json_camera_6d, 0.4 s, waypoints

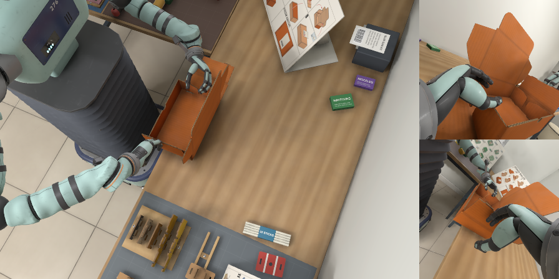R -179 47 1162, 16 25 96, 58 -81 12, 48, tips 13 9 104, 18 70 105, 4 69 106. L -51 -172 1283, -36 93 -11, -88 -29 37, 34, tips 15 -17 104, 18 -63 105, 4 -64 105. Base. Camera 1212, -9 -34 -94
{"right": {"position": [-0.179, 0.047, 1.162], "rotation": [-0.802, -0.532, 0.272, 0.576, -0.809, 0.118], "gripper": 0.048, "thumb": [0.013, 0.009, 0.104], "index": [0.018, 0.070, 0.105], "middle": [0.004, 0.069, 0.106]}, "left": {"position": [-0.051, -0.172, 1.283], "rotation": [-0.312, -0.231, -0.922, -0.880, -0.295, 0.371], "gripper": 0.034, "thumb": [0.015, -0.017, 0.104], "index": [0.018, -0.063, 0.105], "middle": [0.004, -0.064, 0.105]}, "base": [0.000, 0.000, 0.000]}

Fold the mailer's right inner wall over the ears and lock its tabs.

{"right": {"position": [-0.154, 0.007, 1.182], "rotation": [-0.801, -0.532, 0.276, 0.580, -0.804, 0.134], "gripper": 0.048, "thumb": [0.013, 0.009, 0.104], "index": [0.018, 0.070, 0.106], "middle": [0.004, 0.070, 0.106]}, "left": {"position": [-0.051, -0.171, 1.285], "rotation": [-0.297, -0.233, -0.926, -0.884, -0.299, 0.358], "gripper": 0.035, "thumb": [0.012, -0.016, 0.104], "index": [0.018, -0.063, 0.105], "middle": [0.004, -0.064, 0.104]}, "base": [0.000, 0.000, 0.000]}
